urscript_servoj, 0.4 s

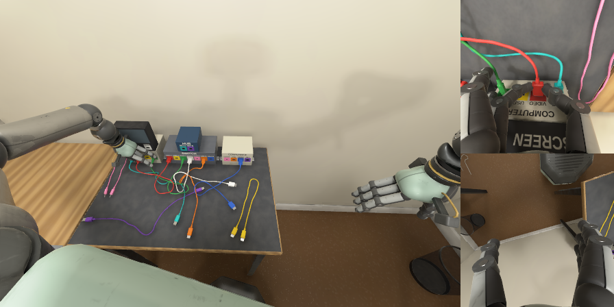R joints 144 57 -140 125 -74 21 59, 423 -330 276, 0 0 -100, 0 100 0, 126, tips 0 -75 145, 23 74 147, 0 74 147, -23 74 147. L joints 77 71 -98 70 -57 5 7, 535 590 56, 22 -4 -98, -11 99 -6, 12, tips 0 16 143, 23 -78 145, 0 -14 146, -23 -78 145. Torso joints 799. Base. Camera 128 21 702, 65 17 -74, 25 -97 0
servoj([2.5138, 0.9984, -2.4395, 2.1866, -1.2887, 0.3597, 1.0276]) # right
rq_move(0) # right
set_thumb([0.000, -0.075, 0.145]) # right
set_index([0.023, 0.074, 0.147]) # right
set_middle([0.000, 0.074, 0.147]) # right
set_ring([-0.023, 0.074, 0.147]) # right
servoj([1.3451, 1.2472, -1.7129, 1.2227, -0.9926, 0.0890, 0.1177]) # left
rq_move(230) # left
set_thumb([0.000, 0.016, 0.143]) # left
set_index([0.023, -0.078, 0.145]) # left
set_middle([0.000, -0.014, 0.146]) # left
set_ring([-0.023, -0.078, 0.145]) # left
set_torso([0.799])
set_base([0.000, 0.000, 0.0000])

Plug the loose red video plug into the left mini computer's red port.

servoj([2.5075, 0.9916, -2.4388, 2.1785, -1.2852, 0.3611, 1.0260]) # right
servoj([1.3373, 1.2335, -1.7071, 1.2030, -0.9635, 0.0957, 0.1069]) # left
rq_move(255) # left
set_thumb([0.000, -0.015, 0.125]) # left
set_index([0.023, -0.079, 0.145]) # left
set_middle([0.000, 0.033, 0.111]) # left
set_base([0.000, 0.000, 0.0006])
